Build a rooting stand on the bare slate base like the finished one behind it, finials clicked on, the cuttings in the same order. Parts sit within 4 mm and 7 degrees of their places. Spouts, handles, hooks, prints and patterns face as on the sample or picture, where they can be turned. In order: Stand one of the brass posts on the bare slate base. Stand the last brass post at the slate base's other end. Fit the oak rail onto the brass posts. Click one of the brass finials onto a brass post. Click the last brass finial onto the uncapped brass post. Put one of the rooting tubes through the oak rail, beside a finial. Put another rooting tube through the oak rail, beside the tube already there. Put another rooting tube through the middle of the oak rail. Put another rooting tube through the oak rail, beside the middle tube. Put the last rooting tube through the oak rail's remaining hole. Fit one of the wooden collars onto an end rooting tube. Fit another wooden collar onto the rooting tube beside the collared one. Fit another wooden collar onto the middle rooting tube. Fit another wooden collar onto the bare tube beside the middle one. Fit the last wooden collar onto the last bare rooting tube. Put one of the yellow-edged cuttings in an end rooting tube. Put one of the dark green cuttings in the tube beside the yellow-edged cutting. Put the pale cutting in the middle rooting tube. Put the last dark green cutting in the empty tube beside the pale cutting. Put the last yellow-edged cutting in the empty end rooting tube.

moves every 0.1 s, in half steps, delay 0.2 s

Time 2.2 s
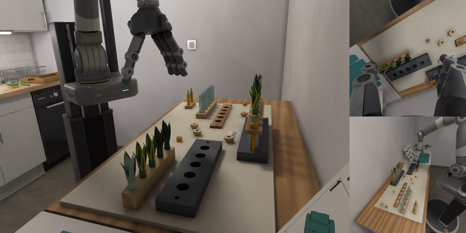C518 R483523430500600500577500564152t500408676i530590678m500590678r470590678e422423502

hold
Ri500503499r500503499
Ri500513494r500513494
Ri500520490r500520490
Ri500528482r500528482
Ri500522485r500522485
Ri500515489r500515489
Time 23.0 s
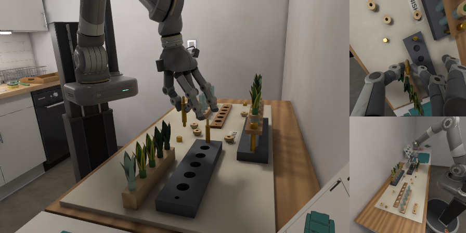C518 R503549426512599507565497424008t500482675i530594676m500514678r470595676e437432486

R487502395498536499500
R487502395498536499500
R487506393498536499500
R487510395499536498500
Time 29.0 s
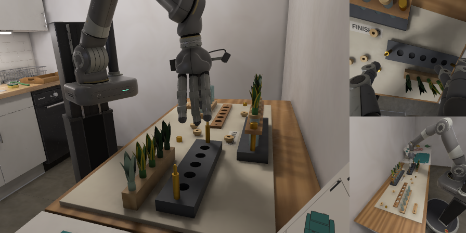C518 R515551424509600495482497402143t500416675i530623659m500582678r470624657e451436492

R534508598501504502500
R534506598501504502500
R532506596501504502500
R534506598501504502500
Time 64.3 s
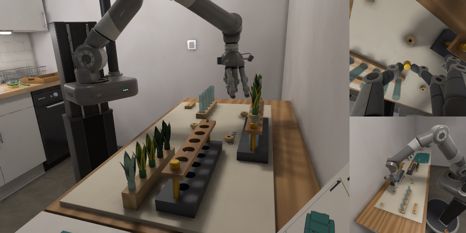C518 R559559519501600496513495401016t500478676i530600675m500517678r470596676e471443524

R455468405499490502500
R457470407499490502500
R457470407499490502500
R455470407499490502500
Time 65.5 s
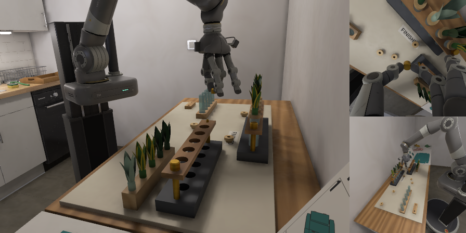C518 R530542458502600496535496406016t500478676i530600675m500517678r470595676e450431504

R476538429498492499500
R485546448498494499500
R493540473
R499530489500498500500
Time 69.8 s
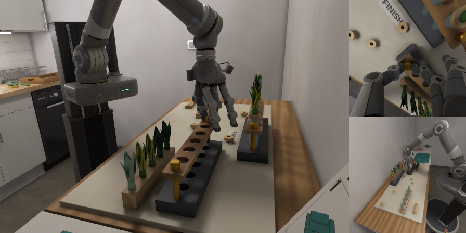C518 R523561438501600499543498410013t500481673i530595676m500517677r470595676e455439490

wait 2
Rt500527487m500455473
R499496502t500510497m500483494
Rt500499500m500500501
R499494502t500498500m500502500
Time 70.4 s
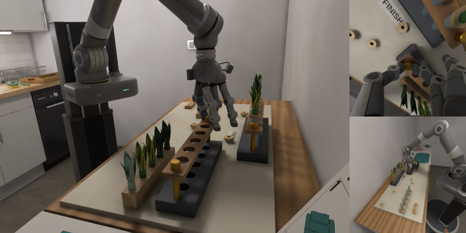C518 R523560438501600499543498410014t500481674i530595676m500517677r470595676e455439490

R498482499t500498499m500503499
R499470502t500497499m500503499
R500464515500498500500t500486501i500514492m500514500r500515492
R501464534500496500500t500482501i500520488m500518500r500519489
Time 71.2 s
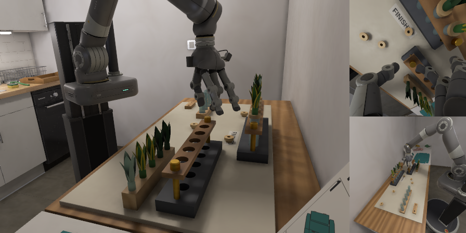C518 R523550448501600499547499412051t500463675i530615665m500537678r470614666e450433498

R506492601502490501500i500505496r500504496
R506494601502490501500
R505494603502490501500t500499500r500503497
R505496603501490502500r500505496
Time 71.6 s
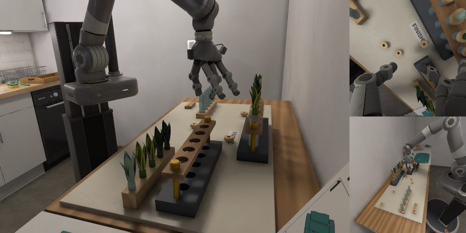C518 R525547471501600499553499415055t500460676i530625657m500538678r470622660e445428507

R506496601499490502500
R506498601500490500500r500504497
R505498603502490501500r500501499
R506502601502490501500
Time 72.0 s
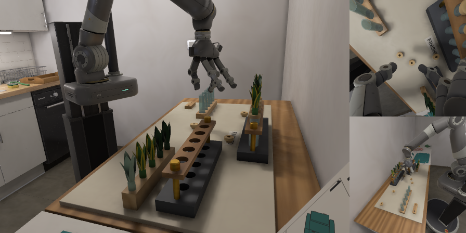C518 R526546491500600499559499419055t500460676i530625657m500538678r470624658e444427512

R506506599502492501500
R505510595502492501500
R503516580502492501500r500502498
R505520559500492500500
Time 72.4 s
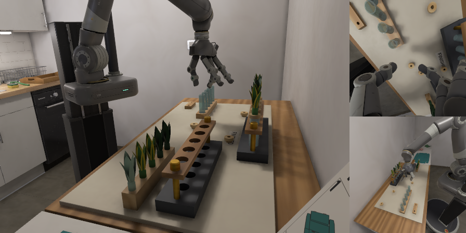C518 R528547516500600500565500424055t500460676i530625657m500538678r470623658e444426519

R503522534
R500522516502498499500
R498516506
R500510500
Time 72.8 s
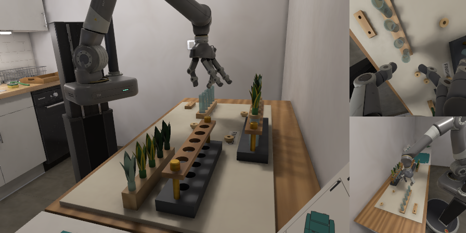C518 R529552528500600499568500427055t500460676i530625657m500538678r470623659e447427521

hold
hold
hold
R498500499
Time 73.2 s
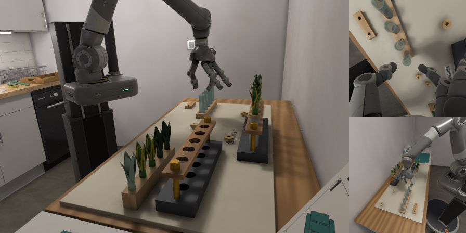C518 R529554528500600500569500427055t500460676i530625657m500538678r470623659e448428521

hold
R500506500t500505500m500495500r500502498
R498516499
R496526499
R498530499498498499500t500505500m500495500
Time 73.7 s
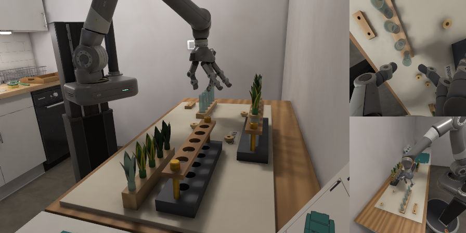C518 R528555528500600500569500427050t500462676i530625657m500535678r470622659e449428521

R498528499t500505500m500495500
R498526499500500500500
R498520499t500505500m500495500
R500512500t500505500m500495500
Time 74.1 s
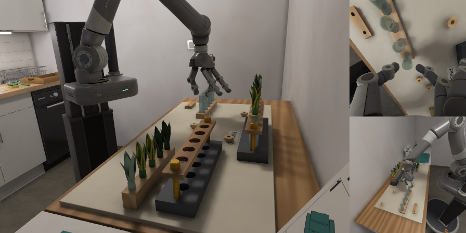C518 R528562528500600500569500428039t500467676i530625657m500530678r470622659e452430521

R500506500
Rt500504500m500495500
Rt500504500m500496500
Rt500504500m500496500
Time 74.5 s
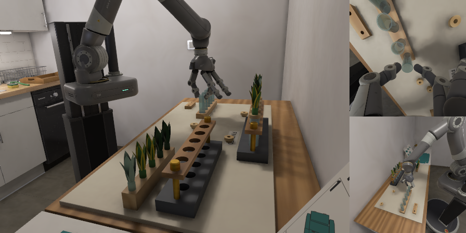C518 R528564528500600500569500428030t500472676i530625657m500525678r470622659e453430520

Rt500501500
Rt500505498i500497502m500491497r500500499
Rt500509497i500493506m500484494r500496503
R500492500t500511496i500492506m500483493r500493506
R500478500t500511497i500492506m500483494r500493505
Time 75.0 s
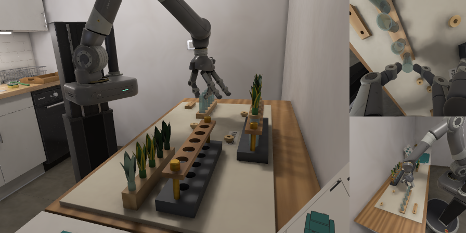C518 R528564528500600500569500428026t500474676i530623659m500523678r470620661e453430520

R498462499i500492506r500495504
R499448498i500492505r500496503
R497440481i500492505r500494504
R492438452499498502500i500492505r500497502
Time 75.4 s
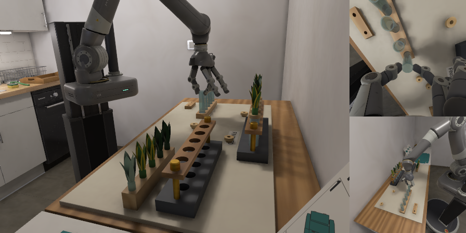C518 R528556528500600500569500428024t500474676i530612667m500522677r470611668e448428521

R487444426t500511496i500492505
R483456408500498500500i500492505r500499501
R483468402i500491504
R482476400
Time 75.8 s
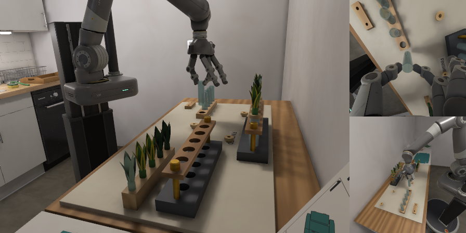C518 R525544513500600500570499429024t500475675i530602673m500522678r470608670e440425518

R483482400499498502500i500495502r500501499
R482486398
R482486398498498499500
R482488398r500497502
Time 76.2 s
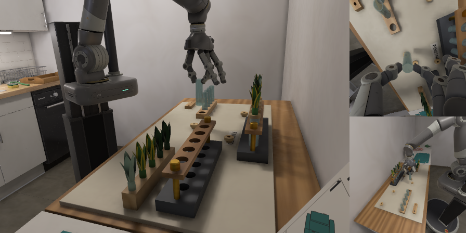C518 R521539490500600500571500430024t500475675i530595676m500522678r470607671e437424514

R482488400500498500500
R482488398
R482488398498498499500
R482488398498498499500r500501499
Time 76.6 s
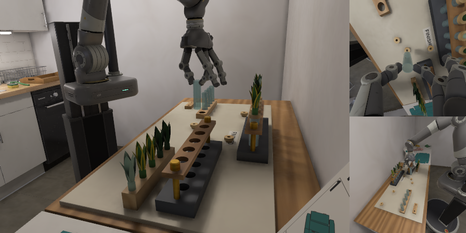C518 R517537468500600500572500431024t500475675i530595676m500522678r470605672e437425508

R482488400
R482488398
R481488395498498499500r500498501
R482488398r500496502
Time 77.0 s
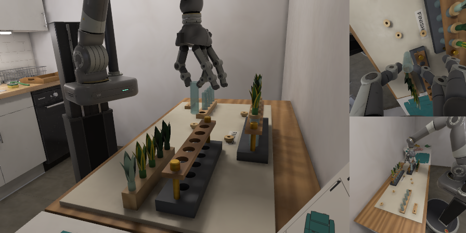C518 R512534445500600500573500431024t500475675i530595676m500522678r470605672e439428500

R482488400500498500500
R480488397
R482488398498498499500r500497502
R482488398
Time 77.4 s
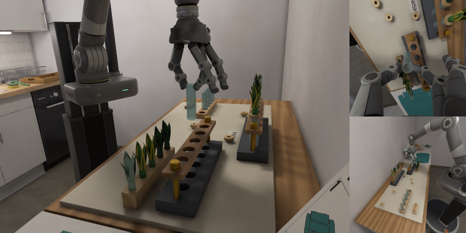C518 R508531421500600500574500433024t500475675i530595676m500522678r470602674e442433490

R482490400498498499500
R482494398r500500499
R482496398
R482500400498498499500r500500499
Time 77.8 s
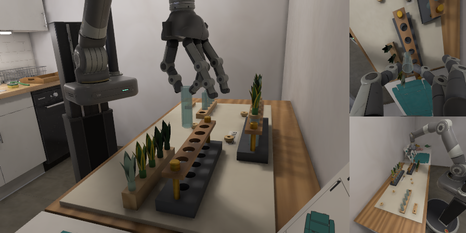C518 R504529399501600499575499434024t500475675i530595676m500522678r470599675e446441477

R483506410r500496502
R487514426
R493520450
R496524476
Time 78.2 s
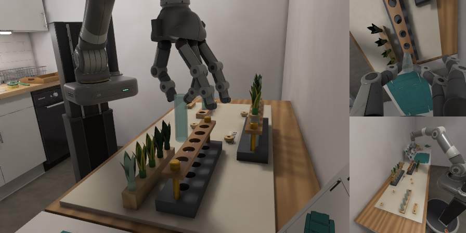C518 R500530379501600499576499435024t500475675i530595676m500522678r470597676e448453463

R498518493
R498512499
R500508500
hold
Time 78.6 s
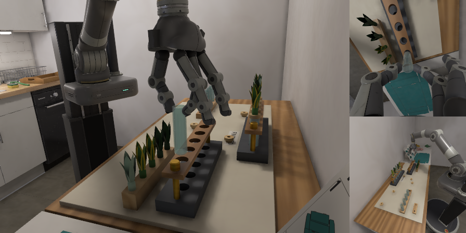C518 R499535375501600499576499435024t500475675i530595676m500522678r470595676e449456461

R502498501500498500500
R500498500
hold
R500502500501500498500
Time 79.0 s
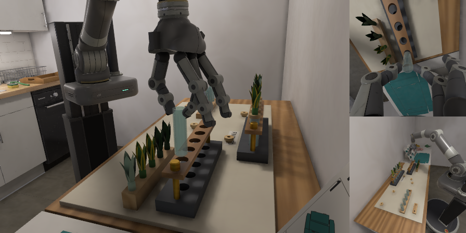C518 R499535375501600499576499435024t500475675i530595676m500522678r470595676e449456461

R499502502
R499508502501500498500
R500514500
R500518500
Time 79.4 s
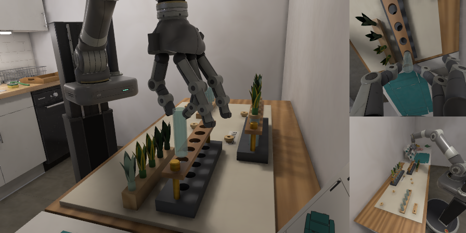C518 R499536375502600499576498435024t500475675i530595676m500522678r470595676e448456461

R500516500
R500518500
R500524500
R500534500
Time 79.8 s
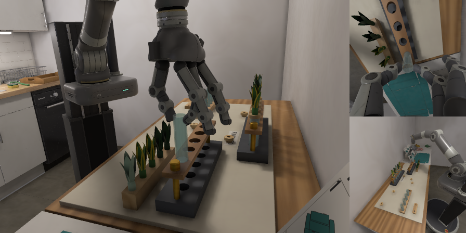C518 R499540375502600499576498435024t500475675i530595676m500522678r470595676e448457460

R500542500
R500544500
R498544499
R500540500
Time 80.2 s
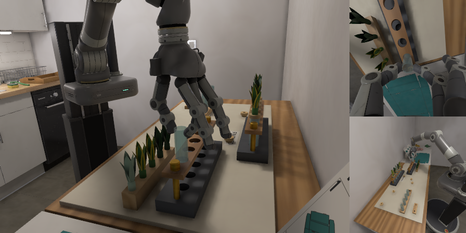C518 R499548375502600499576498435024t500475675i530595676m500522678r470595676e449458459

R500530500
R499522502
R499520502
R500518500
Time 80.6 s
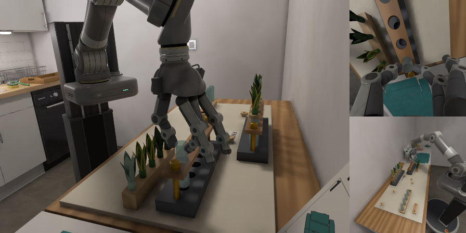C518 R499556375502600499576498435024t500475675i530595676m500522678r470595676e450460458

R500516500
R500514500
R500512500
R500508500
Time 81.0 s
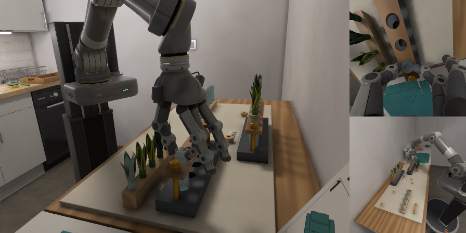C518 R499560375502600499576498435024t500475675i530595676m500522678r470595676e450461457

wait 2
R500502500t500505498m500491497
Rt500499500m500499500
R499500502t500499500m500501500
R499496502t500498500m500503500
R500484500t500497500m500504500
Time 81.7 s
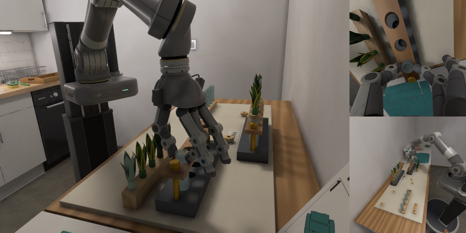C518 R499561375502600499576498435027t500474675i530595676m500524678r470595676e450461457

R499470502t500491500i500508496m500509500r500508496
R502460515t500487500i500516491m500513500r500517491
R507460535i500517491r500517490
R514466564i500516490r500515490
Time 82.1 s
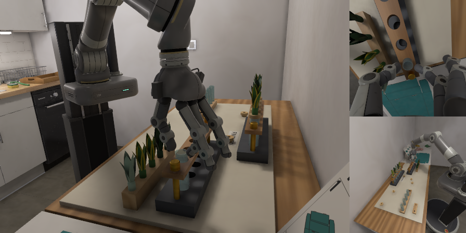C518 R500555377502600499576498435042t500467675i530602673m500532678r470602673e449459459

R516474587i500513491r500510492
R518480600i500511491r500512491
R519486605i500508493
R521492605501500502500r500506495
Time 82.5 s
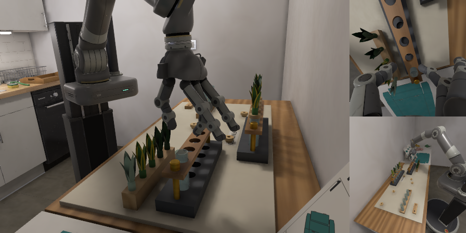C518 R503549395502600499576497435055t500460675i530620661m500538678r470619662e448446471

R521494605
R521496605
R521498605
R521498605i500501500
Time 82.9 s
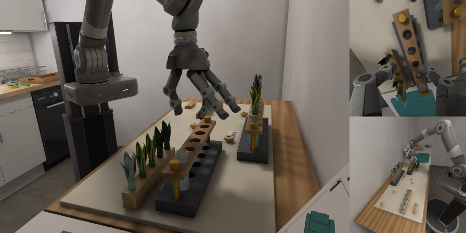C518 R508548418502600499576498435056t500460675i530624657m500538678r470624657e446437485

R521496605
R521496607
R519496605
R519498605
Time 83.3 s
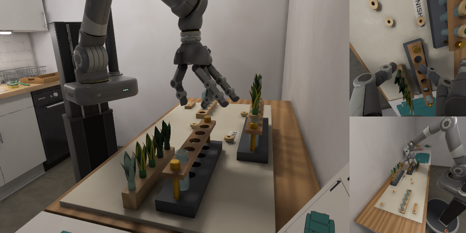C518 R513547442501600499576498435056t500460675i530625657m500538678r470624657e444431496

R521498605
R521498605
R521496605502500501500
R519498605
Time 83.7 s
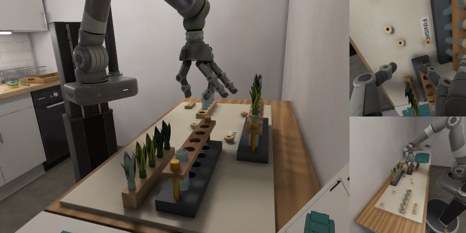C518 R518547466501600499576498435056t500460675i530625657m500538678r470624657e441427505

R519498605
R521498605501500502500
R521496605
R521498605
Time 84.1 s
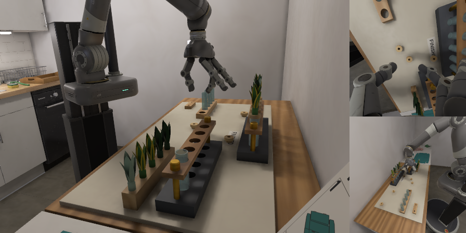C518 R523546489501600499576499435056t500460675i530625657m500538678r470624657e441426512

R519498605
R521500607
R521502605
R520506603
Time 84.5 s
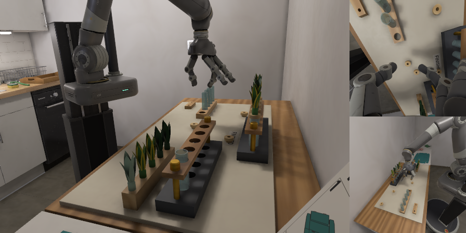C518 R528546513500600499576499435056t500460675i530625657m500538678r470624657e443426518

R519510598
R516516585
R513520568
R507524541
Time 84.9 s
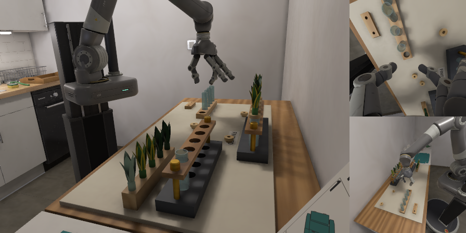C518 R532548535500600499576500435056t500460675i530625657m500538678r470624657e448428523

R505522520
R500518506
R500510500
R501504498
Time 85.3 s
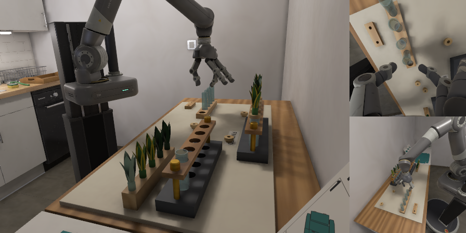C518 R533553541500600499576500435056t500460675i530625657m500538678r470624657e452430525

hold
hold
R498500499
R498502499t500503500m500496500
R498510499t500504500m500495500
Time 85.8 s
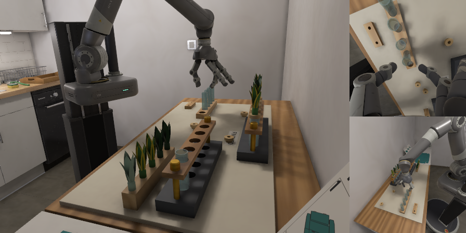C518 R533554541500600500576500435056t500460675i530625657m500538678r470624657e452430524

R498520499
R498528499502498501500t500504500m500495500
R498532499t500504500m500495500
R498528499500500500500t500504500m500495500
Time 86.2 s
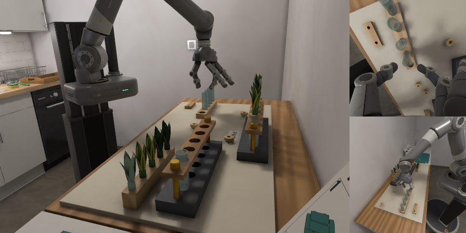C518 R533556541500600500576500435049t500462675i530625657m500534678r470624657e454430524

R498522501t500504500m500495500
R499516502t500504500m500495500
R500510500t500504500m500495500
Rt500504500m500496500
